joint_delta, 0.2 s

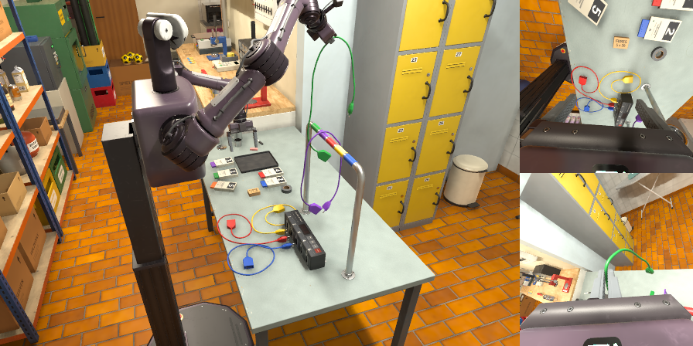R joints 131 2 -94 54 -57 14 -22, 654 133 1587, 65 51 -56, 22 -84 -50, 5. L joints 63 88 -80 100 -68 17 12, 376 403 1067, 0 -37 -93, 100 1 0, 110. Torso joints 931. Base. Camera 26 -1089 1873, 23 82 -53, 96 -29 -3

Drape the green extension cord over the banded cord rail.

R457496483505512489493495 L500501500502500500500500 B500500500
